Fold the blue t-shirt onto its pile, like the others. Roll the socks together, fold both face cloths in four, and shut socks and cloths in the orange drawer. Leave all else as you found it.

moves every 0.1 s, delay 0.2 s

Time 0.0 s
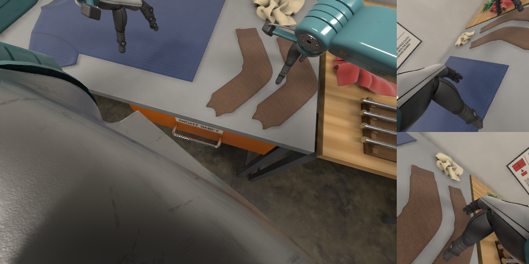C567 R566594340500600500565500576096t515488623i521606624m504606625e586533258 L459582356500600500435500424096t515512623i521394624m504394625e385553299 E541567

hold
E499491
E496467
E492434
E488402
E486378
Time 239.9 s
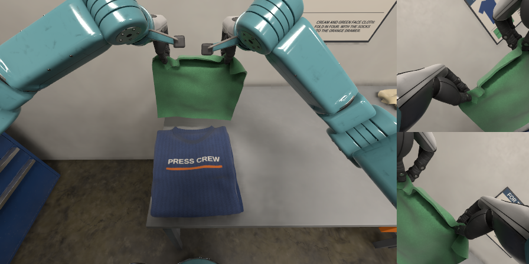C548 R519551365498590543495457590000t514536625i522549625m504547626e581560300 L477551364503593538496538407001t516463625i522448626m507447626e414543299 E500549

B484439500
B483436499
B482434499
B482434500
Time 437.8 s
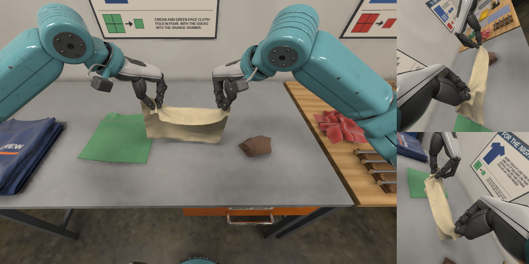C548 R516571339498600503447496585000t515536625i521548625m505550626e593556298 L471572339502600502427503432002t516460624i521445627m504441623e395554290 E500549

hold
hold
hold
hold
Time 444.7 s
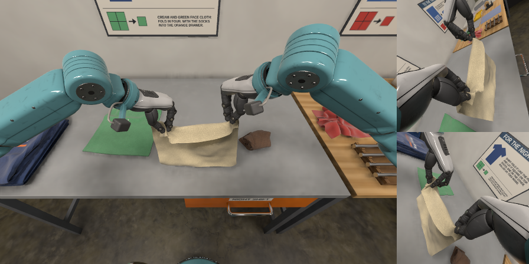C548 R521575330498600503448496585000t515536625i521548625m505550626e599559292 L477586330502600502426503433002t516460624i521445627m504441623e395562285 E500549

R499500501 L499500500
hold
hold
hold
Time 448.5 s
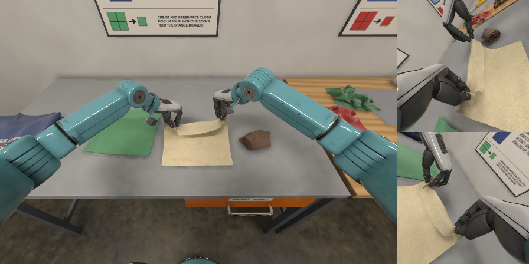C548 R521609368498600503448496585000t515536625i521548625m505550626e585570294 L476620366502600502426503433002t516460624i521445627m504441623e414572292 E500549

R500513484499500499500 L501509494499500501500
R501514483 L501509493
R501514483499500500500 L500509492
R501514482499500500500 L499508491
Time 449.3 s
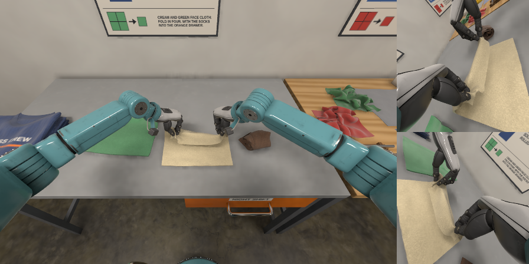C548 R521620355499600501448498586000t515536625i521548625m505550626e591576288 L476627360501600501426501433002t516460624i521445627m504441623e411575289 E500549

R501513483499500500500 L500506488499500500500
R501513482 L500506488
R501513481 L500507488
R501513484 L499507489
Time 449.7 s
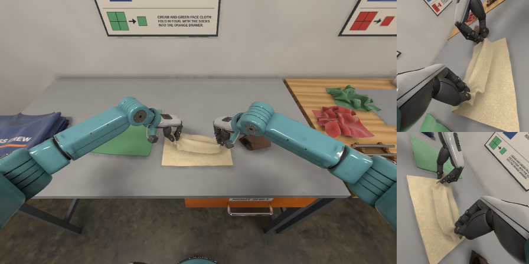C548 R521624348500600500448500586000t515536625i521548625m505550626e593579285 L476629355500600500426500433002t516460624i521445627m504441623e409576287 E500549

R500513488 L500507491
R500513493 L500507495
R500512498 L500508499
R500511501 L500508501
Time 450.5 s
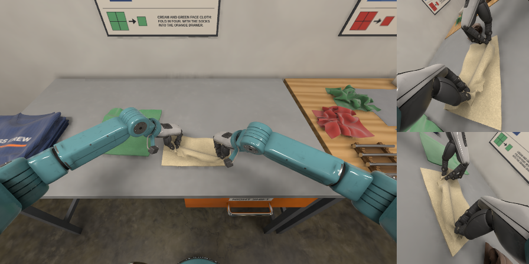C548 R521635341500600500448500585000t515536625i521548625m505550626e595584279 L476636351500600500426500433002t516460624i521445627m504441623e408580284 E500549

hold
hold
R501499500 L499498499
L499496496
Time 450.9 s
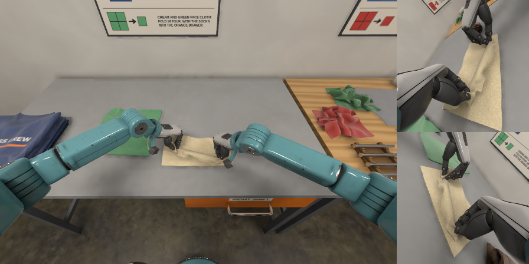C548 R521636341500600500448500585000t515536625i521548625m505550626e594584279 L476636351500600500426500433002t516460624i521445627m504441623e408580284 E500549

R501499500 L499495494
R501499500 L500495492
L500496491
R502500501 L499499490
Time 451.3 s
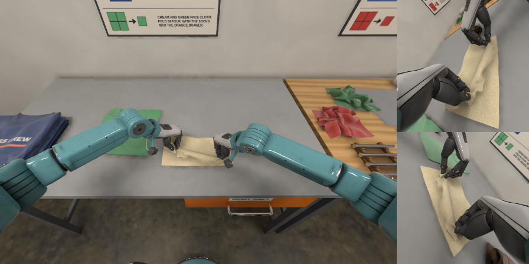C548 R522636341500600500448500585000t515536625i521548625m505550626e595584279 L476634349500600500426500433002t516460624i521445627m504441623e406580283 E500549

L499502489
R501501501 L499504490
R500503500 L499506493
R500504500 L500508497
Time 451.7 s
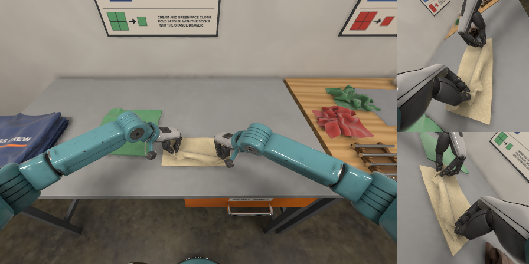C548 R522636342500600500448500586000t515536625i521548625m505550626e595584279 L476635344500600500426500433002t516460624i521445627m504441623e404580281 E500549

R500504500 L500507500
R500504500 L500506501
hold
hold
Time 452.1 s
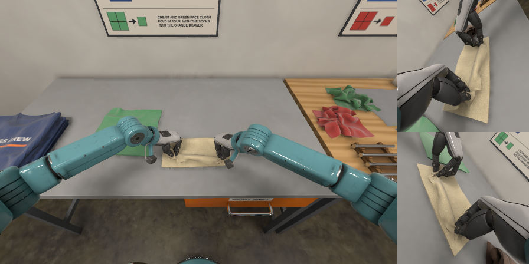C548 R522637342500600500448500586000t515536625i521548625m505550626e594585279 L476637344500600500426500433002t516460624i521445627m504441623e404582280 E500549

hold
R501502498501500500500t504536482i497478488m500489493 L499501499501500500500t504467482i497527487m500504498
R502502497501500501500t502517493i499497498m499502498 L498501498501500499500t501489494i499506496m500494501
R502501496t500494499i500516501m499512499 L497501498501500499500t500516500i500484500m500484502
R502501496500500500500t500485500i500522500m500518500 L497501498t499526500i499478499m500481502
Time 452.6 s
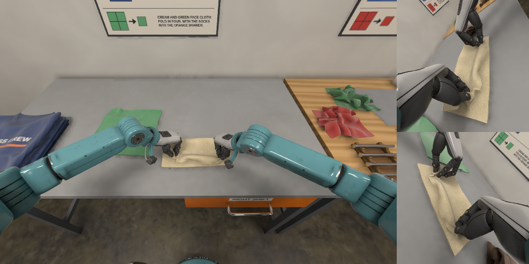C548 R522637342500600501448499585000t515536625i521548625m505550626e595585279 L476638344501600500426501433002t516460624i522445627m504441623e404582280 E500549

R502501497t500482500i500522499m500518500 L497501498t500529501i500476498m500485502
R502501497t500488501i500518499m500513501 L498500498t500518500i499481497m500493501
R502500497t500494500i500507499m500506500 L498500497t500510499i500487497m500498500
R502500497t500499500i500500501 L497500497t500505500i500498501
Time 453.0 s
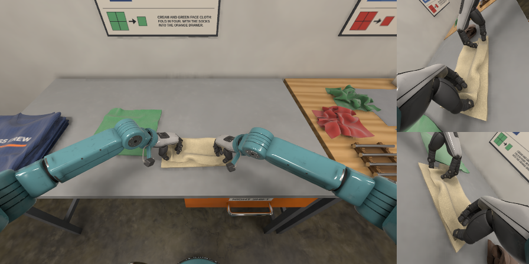C548 R523638340499600501448499585032t515523624i521571625m504568625e596585277 L474638343501600501426502433048t515484624i521422625m504421625e402582278 E500549

R502500498t500501500i500496501m500501500 L497500498t500500501i500504502
R501500497t500503500i500501500 L498500498t500496501i500504502
R501500497t500508499i500499500m500498500 L498500498t500488499i500506500m500503499
R502501497t501512498i500496499m500496499 L497500498t501481498i500510499m500506499
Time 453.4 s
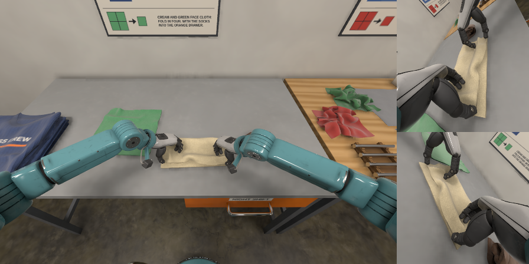C548 R524638339499600501448499585037t515521624i521574625m504572625e597585276 L473638342501600501426502433056t515490624i521418625m504420625e401582277 E500549

Rt501512497i500494499 L497500498t501478496i500513498m500508499
Rt500507499m500497500 L498500498t501487498i500509499
R500500500t500501500i500499500 L498501498t500496500m500505500
Rt499497501i500501500 L497501497t500503502i500500501
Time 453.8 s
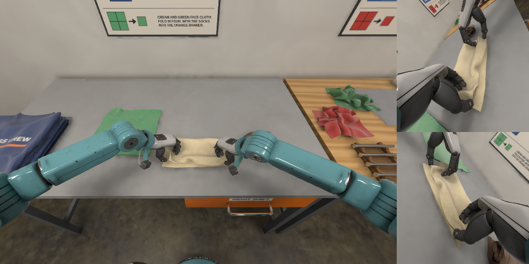C548 R525638338499600501448499585022t516533622i521570624m504569624e598585276 L472638341501600501426502433026t516469622i521429624m504427624e400582277 E500549

Rt500497501 Lt499504502m500503501
Rt500497501i500501501 L498500498m500503501
Rt500497501i500502501
Lt500501500i500501500m500502500
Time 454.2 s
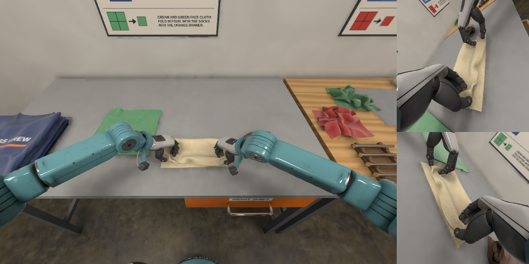C548 R525638338499600501448499585023t516532623i521570624m504568625e598585276 L471638340501600501426502433025t516470623i521430625m504430625e399581276 E500549

Lt500501500
hold
R500500500t500498500 Lt500502500
R500498500 L500498500
R500495500e502496502 L500495499
R500491499e503494503 L499491499
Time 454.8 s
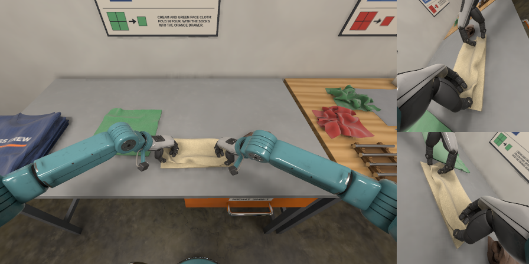C548 R525638338499600501448499585027t515529624i521572625m504568625e598585276 L471638340501600501426502433025t515472624i521431625m504432625e399581276 E500549

R501488499 L498488499i500499500
R502486500500497500500t500494501m500504501 L496486500500501500500t500508501i500495501m500493500
R504483502500494500500 L493483501500502500500t500513501i500490500m500488500
R508480505500491500500m500503500 L486480503500503500500
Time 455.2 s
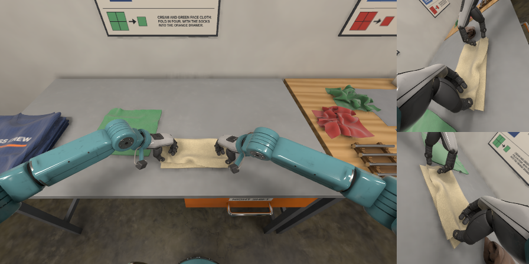C548 R525633338499600501447499585029t515526624i521572625m504569625e600583277 L470633339501600501425502433029t515474624i521429625m504431625e397580276 E500549

R512478508500489500500 L479479503500504500500
R513482508500490500500 L480481504500504500500
R511487506500493500500 L484486503500503500500
R506493503 L491493502
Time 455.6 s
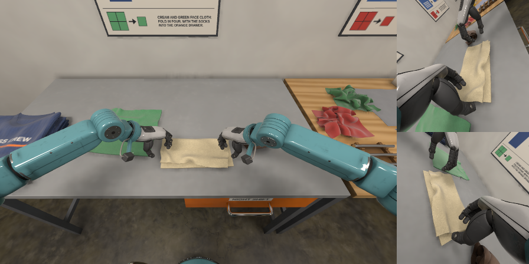C548 R529625340499600502435498576035t515522625i521572625m504572625e604576279 L463625340502600501422502437049t515485625i521421625m504421625e392574275 E500549

hold
hold
R500500500500499500500
L500500500
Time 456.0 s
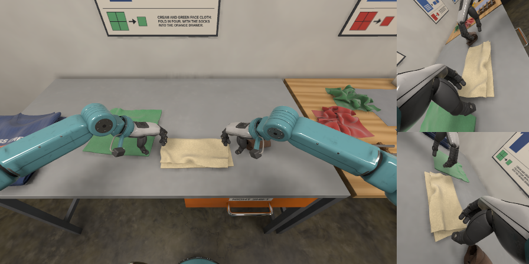C548 R531623341499600501433498574035t515522625i521572625m504572625e605575279 L461623341502600501421502438050t515486625i521421625m504421625e390573275 E500549

hold
R499500500t500504500i500498500m500498500 Lt500495500i500502500m500503500
R496501498500497500500t500506500i500495500m500496500 L504501497501502499500t500489500i500508500m500508500e499498500
R492502496500493500500t500506500m500496500 L509503494502504497500t500492500i500511500m500512500
R488503493500490501500t500505500i500495500m500495500 L513505492503505494500t500495500i500510500m500505500
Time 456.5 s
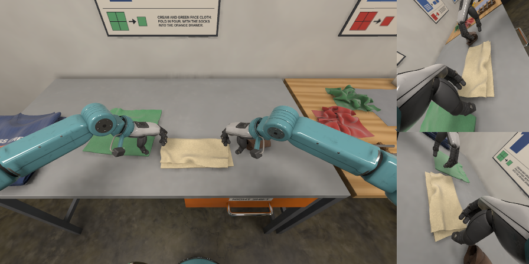C548 R531623341499600502433498574034t515523625i521572625m504571625e605574279 L461623341502600501421502438048t515485625i521421625m504421625e390573275 E500549

R486505492500487501500i500495500m500495500 L515507490503507493500t500496500i500504500m500505500
R486506492500485500500t500503499i500498500m500499500 L514507490504508493500t500497499m500501500
R487506492500485500500t501512497i500493498m500497499 L513508490504508493500t501487497i500506499m500505499
R489507493500486500500t500502500i500498500m500499500 L511509492504507492500t500498499i500501500m500501500
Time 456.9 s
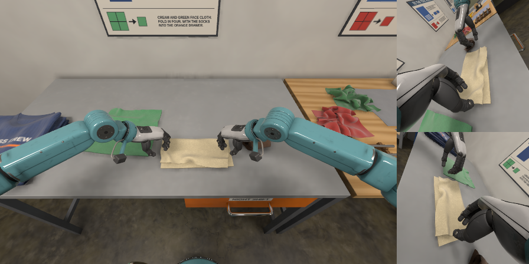C548 R525625338498600501421498561020t515529625i521565625m504565625e603575281 L467625337510599505417511446028t515475625i521432625m504431625e390575273 E500549

R491508495500486500500t500506498i500495499m500497499 L509509494504508492500t500491498i500505499m500503499
R493508497500485500500t499494501i500502501m500500501 L507509495504508493500t499505502i500498501m500499501
R495508498500486501500 L505509496504507493500
R498510498500490501500i500503501 L502510498503505495500
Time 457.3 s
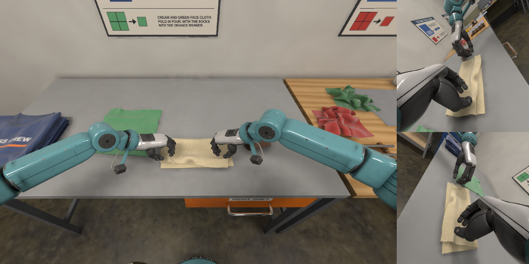C548 R521628336498600501410498543010t516536623i521560624m504563624e600575283 L472629334522597510413524457017t516467623i521436624m504434625e390578270 E500549

R499512498500494500500 L500510500502503497500t500502500
R500513499 L500511500
R500513500 L500511499
R500511500500500500500 L500510499
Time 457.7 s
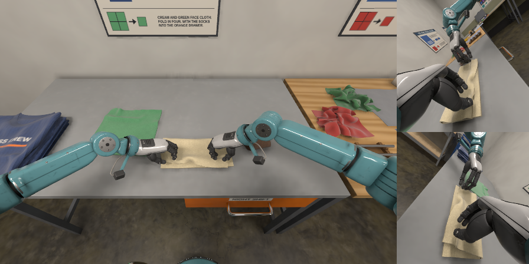C548 R520632335498600501405497531018t515530624i521563625m504564626e598577283 L473633334528595512412531464024t515473625i521434626m504433626e392581268 E500549

R500510500 L500509500
R500509500 L500507501
R500507500 L500506500
R500505501 L500504500
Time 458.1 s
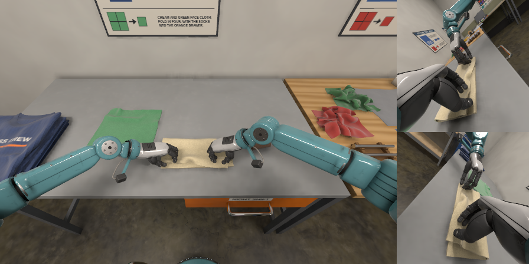C548 R520637335498600501405498531018t515530624i521563625m504564626e597578283 L473637334528595512412531464024t515473624i521434626m504433626e393583268 E500549

L500503500
R500502500
Lt500501501
Lt500502501
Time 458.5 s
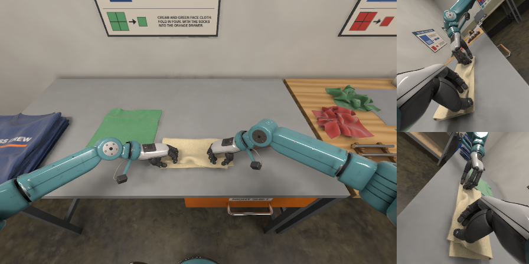C548 R520638335497600501405497531018t515530624i521563625m504563625e597579283 L473638334528595512412531464024t515472624i521434626m504433626e393583268 E500549

Ri500501500
Rt501500501
Lt500503500
R501502500
R502502501
R503502501500499500500i500501500
R505502501500498500500
R507502501
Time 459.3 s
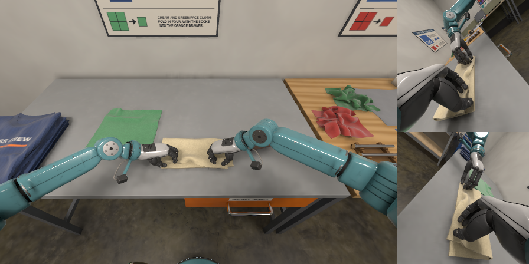C548 R520638335497600501405497531018t516531625i521563625m504563625e597579283 L473638334528595512412531464024t515472624i521434626m504433626e393583268 E500549

R507502501499498499500m499500499 Lt500504501
R507502502499498499500t499499500
R508502502500498500500t499498500i500499500
R508502502500498500500
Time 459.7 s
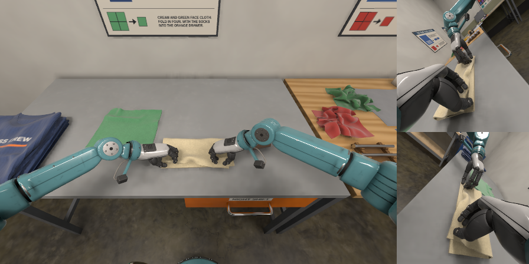C548 R522638336497600500404497527017t516532625i521565625m504564625e598578283 L473638334528595512412531464024t515472624i521434626m504433626e393583268 E500549

R508502501t498497500i500498500m501499500 L500503499500501500500
R508502502500498499500t498496500 Lt500505501
R507502501t498496500
R505502501t498496501i500498500m500499501
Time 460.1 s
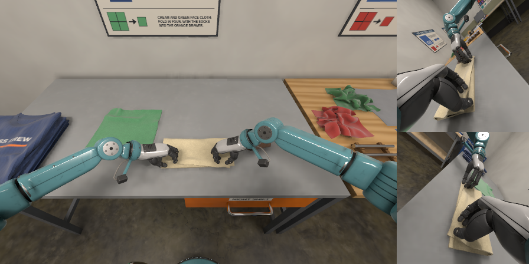C548 R525638336497600501403497525017t516532624i521565626m504564625e599578282 L473638334529595512412531464024t515472624i521434626m504433626e394583268 E500549

hold
Rt499497500i499497499
Rt499497500
Lt500506501
Ri500498499m500499499
Rt500498501
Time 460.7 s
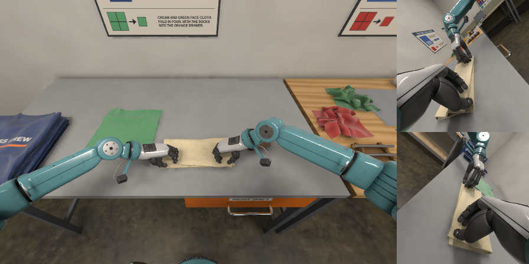C548 R525638336497600501403497524018t514530624i521562625m504563625e599578282 L473638334529595512412531464024t515472624i521434626m504433626e393583268 E500549

R503501501t500494501i501503500m500503499 L500502500t501508501i500497500m500498500
R502498501t500487500i501510500m500510499 L500499500t501515500i500492500m500492500
R502494500500499500500t500480500i500518500m500517500e503494503 L500496499t501520500i500490500m500490500
R499490500t500480499i500517500m500517500 L499491499t500519499
R497487501500499500500t500490499i500508500m500508500 L499486500
R494487502500498500500t500501500m500501500 L498483501500498500500t499501500
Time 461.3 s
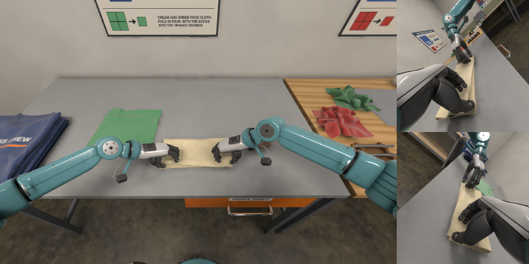C548 R526637336497600501403497523046t515515624i521576625m504576625e600576283 L473637333528595512412531464046t516486625i521425626m504425626e393582268 E500549

R491488504500496501500t500505501m500498501 L496482501499496501500t499493501
R480490509500493501500t501505501 L485482502498492503500t499491501
R470491514500492500500i500499500m500499500 L473482505497489505500t500493500e481480496
R463492517500491500500 L465482507497488505500e480478494
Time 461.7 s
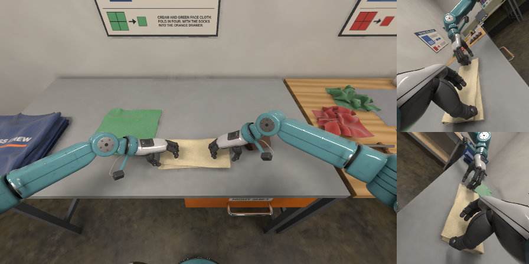C548 R523632338497600501402497519053t515512624i521580625m504580625e596575286 L471629334527596512413529460051t515489625i521423626m504423626e389578268 E500549

R463494517500491500500 L463483508497488505500
R470497515500492500500 L467484510498489504500
R477501512500494499500 L471487510498490503500
R481504511501496499500 L475488511497490503500
